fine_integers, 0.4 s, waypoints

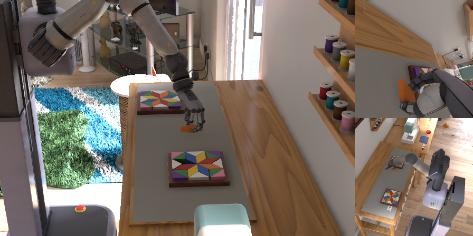R 519 -318 74, -12 -2 -99, 57 -82 -5, 25, tips 13 19 105, 20 57 105, 6 57 105, -8 35 49. Base. Camera 405 -1820 839, 4 90 -44, 100 -5 -1
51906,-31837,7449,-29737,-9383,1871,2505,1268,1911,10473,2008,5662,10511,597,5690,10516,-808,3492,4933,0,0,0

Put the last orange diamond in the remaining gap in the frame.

49904,-40330,7013,-30614,-3922,2275,1023,1354,2618,10363,1993,5304,10441,521,5385,10429,-806,3495,4925,0,-16,0
